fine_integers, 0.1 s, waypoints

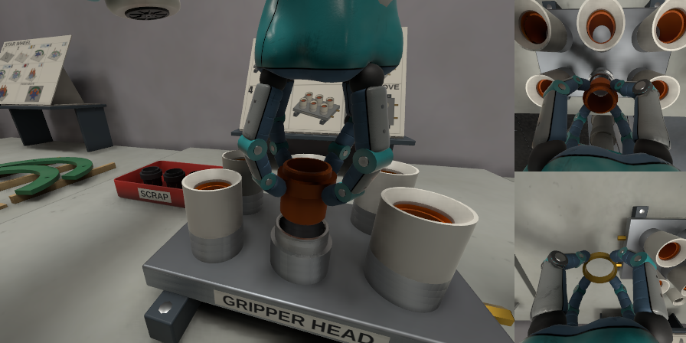R 384 -100 181, 1 0 -100, 45 89 1, 43, tips 0 -28 123, 27 0 123, 0 28 122, -29 0 122. L 310 107 156, 15 8 -99, 88 -46 10, 42, tips 0 28 123, 28 0 122, 0 -28 122, -28 0 123. Base. Head 34 21. Camera 154 52 217, 78 52 -35, 56 -83 0
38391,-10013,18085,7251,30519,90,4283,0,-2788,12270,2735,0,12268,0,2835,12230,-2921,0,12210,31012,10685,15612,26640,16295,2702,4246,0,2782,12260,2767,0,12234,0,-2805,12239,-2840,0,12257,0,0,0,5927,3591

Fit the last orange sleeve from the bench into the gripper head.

38313,-10054,18126,7251,30519,89,2884,-100,-1292,11669,930,300,11468,-700,435,11130,-434,300,11119,31178,10797,15012,26638,16296,2706,2768,0,1166,11622,663,100,11332,-100,-612,11251,-543,100,11181,76,-4,9,5824,3635
